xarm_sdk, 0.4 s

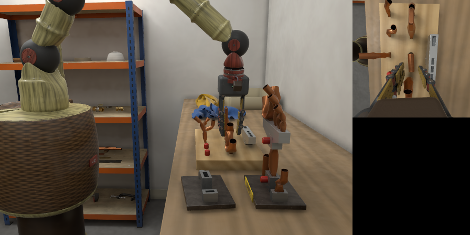R 693 38 94, -3 12 -99, 98 20 0, 42. Camera 691 -920 345, -18 96 -22, 98 18 -2
arm.set_servo_cartesian([693.3, 37.5, 93.6, -179.8, -7.1, 101.2])
arm.set_gripper_position(273)

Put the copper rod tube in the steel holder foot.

arm.set_servo_cartesian([692.9, 38.2, 90.2, -179.8, -7.1, 101.2])
